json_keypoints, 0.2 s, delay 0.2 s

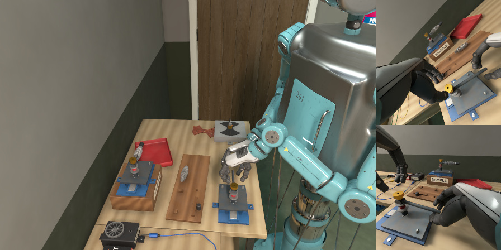R 296 -126 76, 36 56 -74, 90 -43 11, 24, tips 15 28 124, 24 66 125, 6 66 125. L 336 -19 144, 0 -1 -100, -95 30 -1, 33, tips 15 -23 124, 24 -71 126, 6 -70 125. Base. Camera 657 649 825, -20 -82 -53, -97 25 -3
{"right": {"points": [252.6, -193.3, 164.7, 276.4, -116.3, 73.1, 315.6, -134.9, 78.1], "thumb": [15.4, 27.7, 124.4], "index": [23.9, 66.3, 125.0], "middle": [6.1, 66.3, 125.4]}, "left": {"points": [335.7, -17.6, 263.7, 311.0, -10.7, 143.5, 361.3, -26.8, 143.9], "thumb": [15.2, -22.8, 124.2], "index": [23.7, -70.7, 125.5], "middle": [6.1, -70.5, 125.3]}, "base": [0.0, 0.0, 0.000]}

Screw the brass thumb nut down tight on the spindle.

{"right": {"points": [252.4, -193.1, 164.8, 276.3, -116.2, 73.2, 315.4, -134.7, 78.2], "thumb": [15.3, 28.5, 124.0], "middle": [6.1, 67.1, 125.4]}, "left": {"points": [334.9, -22.0, 257.7, 309.4, -14.8, 137.7, 360.4, -29.6, 137.7], "thumb": [15.3, -22.3, 124.4], "index": [23.9, -70.5, 125.7], "middle": [6.0, -70.6, 125.4]}}
